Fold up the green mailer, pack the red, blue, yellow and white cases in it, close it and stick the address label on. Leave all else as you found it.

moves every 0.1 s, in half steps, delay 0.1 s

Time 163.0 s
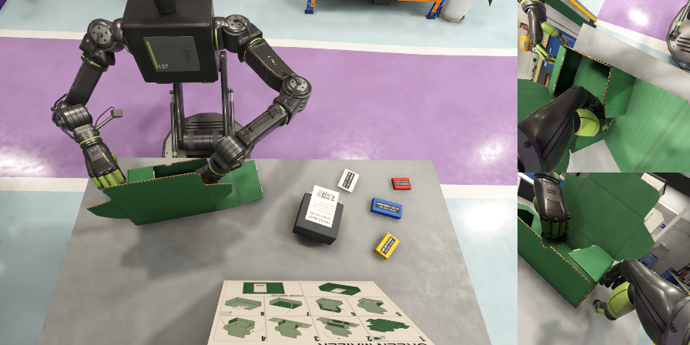C562 R400699344519594470543465417033t515522624i520570626m504572625r487573622l473574609e331708415 L464709338511594467598485490000t516459624i519444624m504450624r488450622l473448609e530667405

R514500506500534500500i502509501
R515500504500536500500
R515500504501534501500
R511498503501520501500i502506500
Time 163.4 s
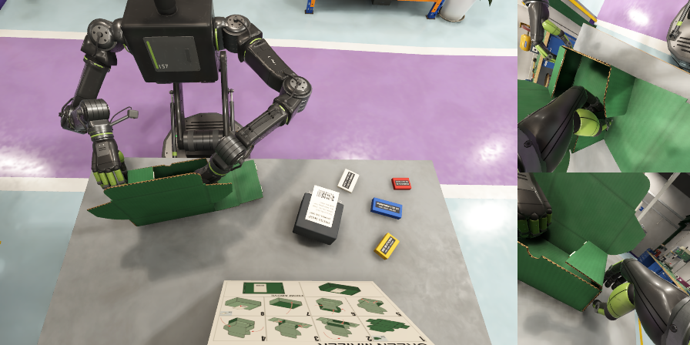C562 R401699345512593466521464409035t515522624i521573626m504572625r487573622l473574609e336711413 L464709338511594467598485491000t516459624i519444624m504450624r488450622l473448609e530667405

hold
R506500500
Rt500499501i502503500
R506498500500496500500i501501500r500499500
R503498497500486500500t501508499i500495499m500498499
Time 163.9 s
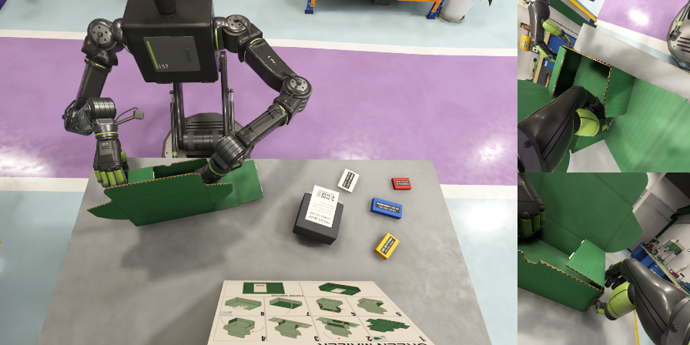C562 R401699345510594466516465408036t515522624i521574626m504572625r487573622l473574609e340711411 L464709338511594467598485491000t516459624i519444624m504450624r488450622l473448609e530667405

R501498496501474501500t502517496i500491498m500495499r500499500
R499498496501468501500t500499500i501499500m500499500l500499500
R499498496500466500500t499493501m500502501
R496498496500466500500
